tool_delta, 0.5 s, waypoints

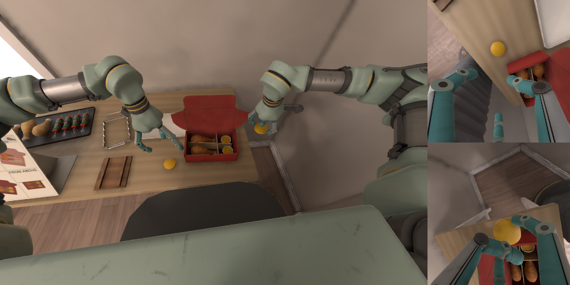R 210 462 403, 16 97 19, -67 25 -70, 54, tips 0 29 102, 30 17 147, -36 22 147. L -185 439 301, 15 99 -9, -9 10 99, 88, tips 0 25 147, 44 -25 147, -70 -41 146. Base. Head -8 56. Camera 628, 0 83 56, 100 0 0

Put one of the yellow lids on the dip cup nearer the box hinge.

R390587527499500500497t500500500i498500500m503500500 L502500500500500500501t500500500i501501500m500500500 B500500500 E501500
